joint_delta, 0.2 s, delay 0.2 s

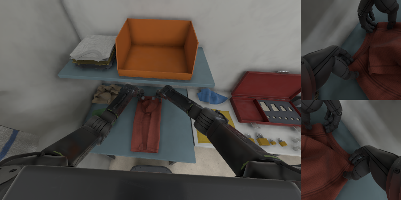R joints 49 6 -67 46 30 -42 33, 624 -35 794, -5 -1 -100, 97 26 -5, 36, tips 13 15 104, 18 63 105, 4 63 105, -11 63 103, -23 64 92. L joints 36 6 -30 52 21 -48 0, 625 103 794, -4 1 -100, -94 33 4, 34, tips 13 -15 104, 17 -60 105, 3 -62 105, -11 -62 102, -24 -64 92. Torso joints 812. Base. Head 3 54. Camera 124 4 1472, 58 3 -81, 5 -100 0

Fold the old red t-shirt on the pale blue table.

R501496500490503503495471t501522495i500489499m500493499r500494500l501493500 L501498499492501503498472t501478495i500510498m500506499r500506500l500507500 B500500500 E499500
